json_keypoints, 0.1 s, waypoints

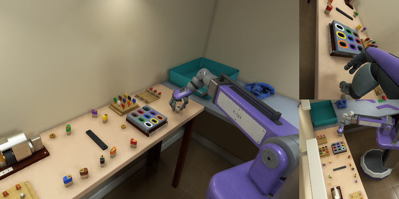R 607 37 69, 8 -3 -100, 29 96 0, 28, tips 16 26 122, 24 69 123, 6 68 123, -8 31 78, -18 32 70. Base. Camera -134 577 684, 76 -37 -54, -39 -92 8
{"arm": {"points": [597.3, 39.9, 188.5, 599.9, 13.6, 69.0, 613.6, 59.7, 68.8], "thumb": [15.5, 25.6, 122.1], "index": [24.0, 69.0, 123.0], "middle": [5.9, 68.4, 123.0], "ring": [-8.3, 31.1, 77.9], "little": [-18.0, 32.0, 70.4]}, "base": [0.0, 0.0, 0.000]}

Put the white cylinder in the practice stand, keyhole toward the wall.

{"arm": {"points": [617.7, 25.4, 188.1, 620.8, -1.0, 68.6, 633.8, 45.5, 68.5], "thumb": [15.3, 25.1, 122.3], "index": [24.0, 69.3, 123.0], "middle": [5.9, 69.3, 123.1], "ring": [-8.3, 31.1, 77.1], "little": [-17.8, 32.2, 70.2]}, "base": [-0.1, 0.2, 0.000]}
